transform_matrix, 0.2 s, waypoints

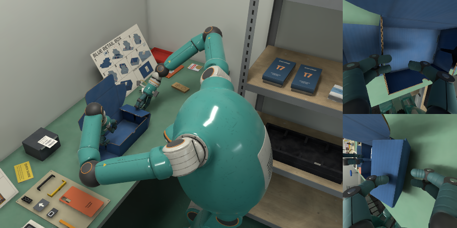R 445 -269 67, 34 65 -68, 8 -74 -67, 42, tips 0 -30 129, 12 29 130, -12 29 131. L 486 -39 72, 1 -37 -93, -22 -90 36, 32, tips 0 25 130, 12 -23 131, -12 -24 130. Base. Camera -188 1023 1201, 26 -73 -63, -95 -33 -1
right matrix: 0.938 0.077 0.337 0.445 -0.173 -0.739 0.651 -0.269 0.299 -0.669 -0.680 0.067; gripper: 0.042; thumb: 0.000 -0.030 0.129; index: 0.012 0.029 0.130; middle: -0.012 0.029 0.131
left matrix: 0.975 -0.224 0.010 0.486 -0.204 -0.904 -0.375 -0.039 0.093 0.363 -0.927 0.072; gripper: 0.032; thumb: 0.000 0.025 0.130; index: 0.012 -0.023 0.131; middle: -0.012 -0.024 0.130
base: 0.000 0.000 0.000

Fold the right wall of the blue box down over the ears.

right matrix: 0.933 0.057 0.354 0.449 -0.173 -0.794 0.583 -0.254 0.315 -0.605 -0.731 0.068
left matrix: 0.975 -0.223 0.006 0.487 -0.204 -0.902 -0.380 -0.039 0.090 0.369 -0.925 0.069; gripper: 0.034; thumb: 0.000 0.026 0.130; index: 0.012 -0.026 0.132; middle: -0.012 -0.025 0.131
